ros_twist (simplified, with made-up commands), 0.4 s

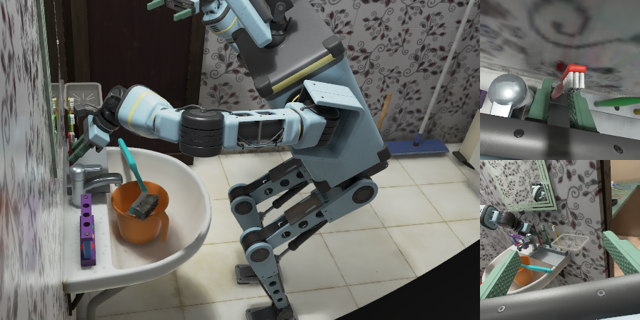R 413 -411 329, 75 66 -7, 66 -75 -2, 110. L 697 106 122, 64 4 -77, 5 -100 -1, 22. Base. Camera 608 1329 1027, -24 -77 -59, -97 21 12

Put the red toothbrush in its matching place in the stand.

right_twist: {linear: {x: 0.000, y: 0.000, z: 0.000}, angular: {x: 0.00, y: 0.00, z: 0.00}}
right_gripper: {position: 0.110}
left_twist: {linear: {x: 0.010, y: 0.001, z: -0.004}, angular: {x: 0.00, y: 0.00, z: 0.00}}
left_gripper: {position: 0.022}
cmd_vel: {linear: {x: 0.000, y: 0.000}, angular: {z: 0.000}}
